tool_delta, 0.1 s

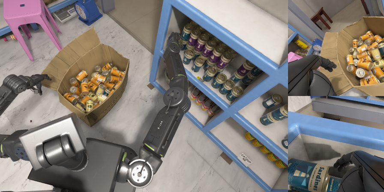R 262 767 765, 72 50 48, -46 -17 87, 64, tips 12 1 105, 20 77 105, 5 78 106, -8 33 55, -18 33 50. L -502 899 500, 0 100 0, -22 0 -98, 81, tips 13 11 103, 20 -89 104, 5 -89 105, -8 -33 56, -18 -32 51. Base. Camera 1364, 6 89 45, 100 -7 0

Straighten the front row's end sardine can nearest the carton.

R513498513500499500499t500500500i500500500m500500500l500500500 L500500500500500500500t500500500i500500500m500500500r500500500l500500500 B500500500
